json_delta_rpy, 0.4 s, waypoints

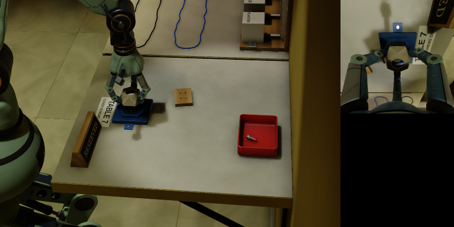R 316 -33 65, 0 0 -100, -64 77 0, 52, tips 0 -33 146, 30 17 146, -29 17 146. Base. Camera 216 -1273 1037, 13 75 -65, 98 -21 -6

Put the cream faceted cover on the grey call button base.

{"arm": {"position": {"x": -0.9, "y": -0.3, "z": -3.5}, "rotation": {"roll": 0.0, "pitch": 0.1, "yaw": 0.5}, "grip": 0.26, "thumb": {"thumb_x": 0.0, "thumb_y": 14.9, "thumb_z": -4.5}, "index": {"index_x": -19.7, "index_y": -11.3, "index_z": -7.6}, "middle": {"middle_x": 19.3, "middle_y": -11.3, "middle_z": -7.6}}, "base": {"forward": -0.1, "left": 0.1, "turn_left": 0.0}}
